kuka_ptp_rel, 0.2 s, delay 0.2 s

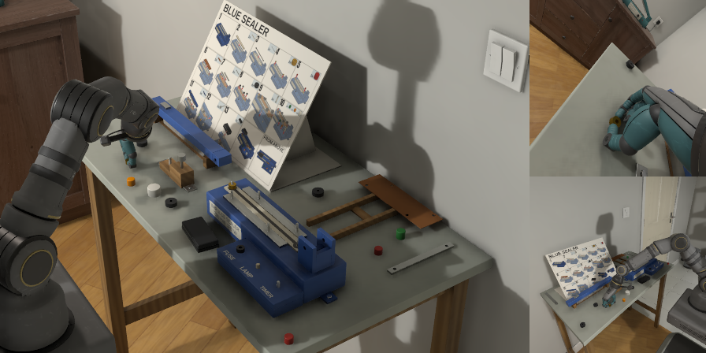R joints -18 37 26 90 20 29 -58, 429 380 -1, 0 0 -100, 21 98 0, 6, tips 15 25 91, 15 50 92, 6 36 62. Torso joints 418. Base. Camera -208 -1176 1018, 45 71 -54, 84 -54 0

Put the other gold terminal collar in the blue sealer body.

GRIP(0.0)
SET_thumb({thumb_x 0.9, thumb_y 2.6, thumb_z -1.5})
SET_index({index_x 0.2, index_y -1.2, index_z -0.7})
SET_middle({middle_x 0.0, middle_y 0.0, middle_z -2.0})
